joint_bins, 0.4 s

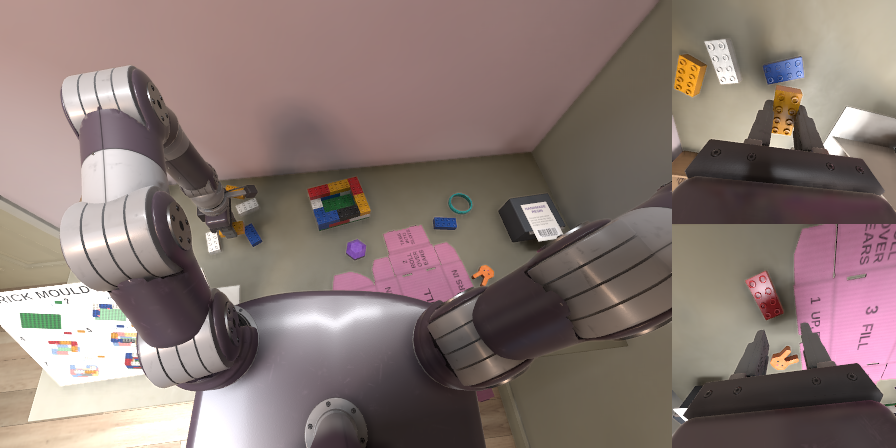R joints 63 28 45 109 -27 -2 -52, 180 -418 70, 1 1 -100, -27 96 1, 46. L joints 16 31 37 100 -1 11 86, 378 283 90, 0 1 -100, -98 -19 -1, 30. Torso joints 789. Base. Head 0 63. Camera 5 -1 844, 45 0 -89, 0 -100 0

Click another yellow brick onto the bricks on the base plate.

162 138 130 115 96 130 100 125 98 132 125 122 127 134 98 55 128 128 128 128 128 128
